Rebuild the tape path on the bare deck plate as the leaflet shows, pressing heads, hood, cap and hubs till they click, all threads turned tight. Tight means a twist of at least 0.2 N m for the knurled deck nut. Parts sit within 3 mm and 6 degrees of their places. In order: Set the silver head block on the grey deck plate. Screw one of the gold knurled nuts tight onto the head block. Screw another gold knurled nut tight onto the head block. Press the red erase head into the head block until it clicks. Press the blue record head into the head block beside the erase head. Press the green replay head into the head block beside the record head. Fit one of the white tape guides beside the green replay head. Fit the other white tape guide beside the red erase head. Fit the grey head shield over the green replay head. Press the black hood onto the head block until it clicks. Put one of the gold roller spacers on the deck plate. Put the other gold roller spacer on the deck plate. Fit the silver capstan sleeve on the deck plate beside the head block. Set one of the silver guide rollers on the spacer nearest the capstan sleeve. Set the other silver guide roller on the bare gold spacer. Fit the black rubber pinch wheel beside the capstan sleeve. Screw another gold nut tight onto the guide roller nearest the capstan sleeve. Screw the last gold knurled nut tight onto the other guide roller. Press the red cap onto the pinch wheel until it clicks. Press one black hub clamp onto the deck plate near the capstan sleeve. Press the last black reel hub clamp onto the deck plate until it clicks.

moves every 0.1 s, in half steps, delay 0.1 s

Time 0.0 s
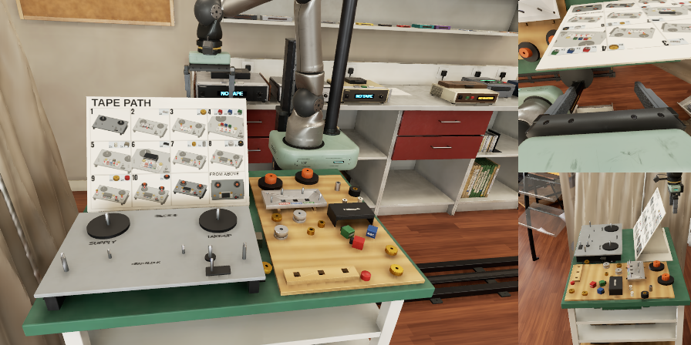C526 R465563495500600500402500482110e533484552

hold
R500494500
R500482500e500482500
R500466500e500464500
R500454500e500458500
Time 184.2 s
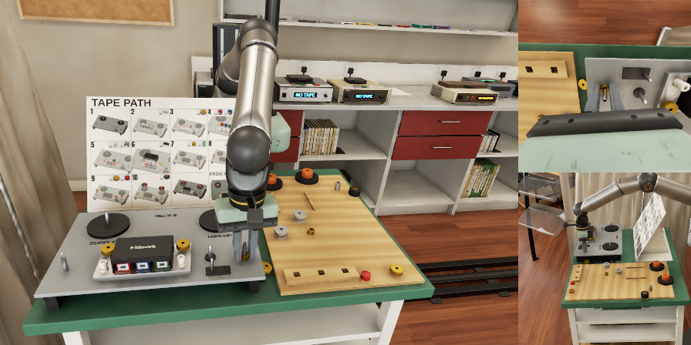C526 R496611383500600500404500473017e497518467

R500502500500500500510
R500502500500500500507
R500502500
hold
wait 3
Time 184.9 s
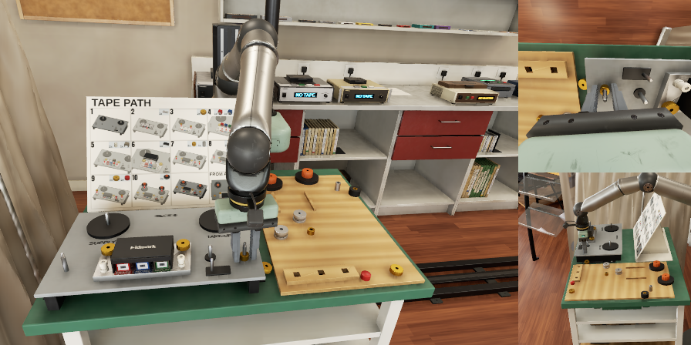C526 R496612384500600500404500473024e497518467

R500484500500500500507
R500466500
R503452497
R506442492
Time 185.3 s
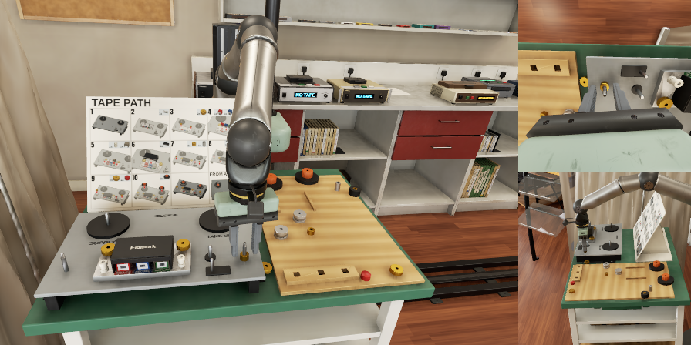C526 R496607384500600500404500473031e497516468

R514428483498502501500
R523420479496504501500
R546430499492508500500
R564446525487512500500
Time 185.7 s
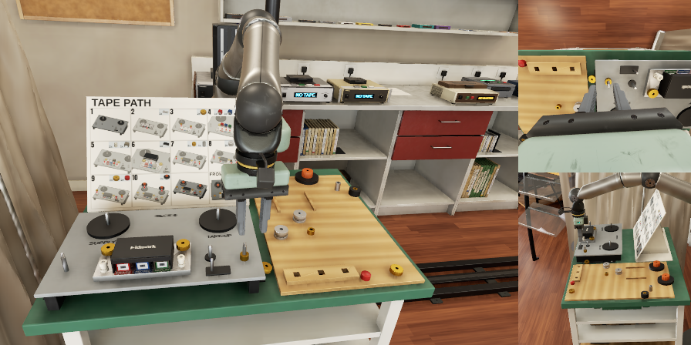C526 R503589381500600497403499476031e499510471

R571464548484514501500e554428568
R570484559482516501500
R569494565483516499500
R566498568482514497500
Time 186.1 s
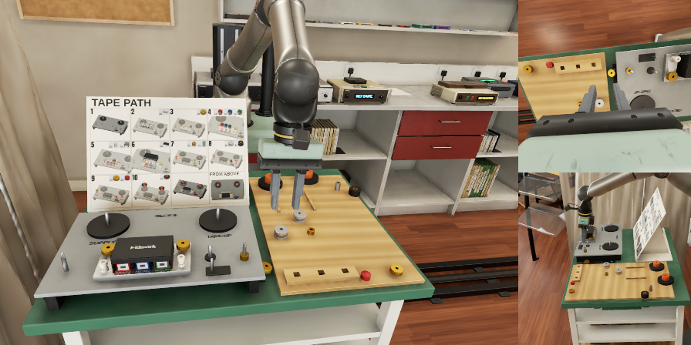C526 R517584391499599485401497487031e508498483

R565506570483514499500
R563514571485514498500
R557528571487514498500
R543542568487512498500
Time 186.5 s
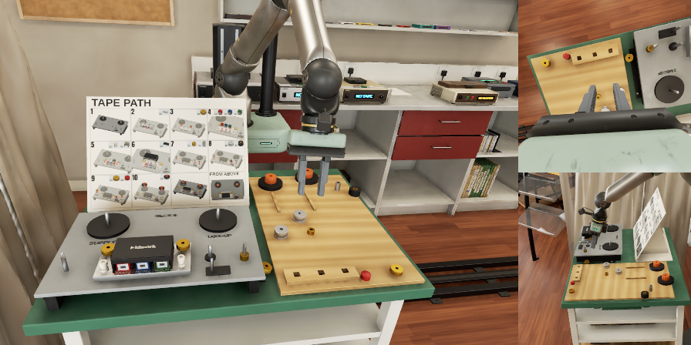C526 R531587407498596472400498498031e516488500

R531562562491508498500
R514576552496504499500
R503584537498502499500
R502582527
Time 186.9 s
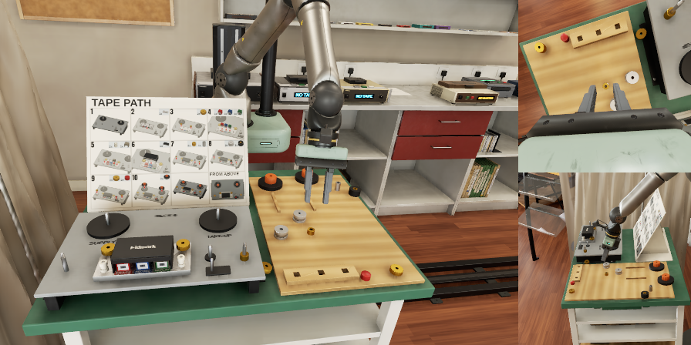C526 R536601420498594466400499504031e523487507

R499564511
R498544499500500500500
R499522496
hold
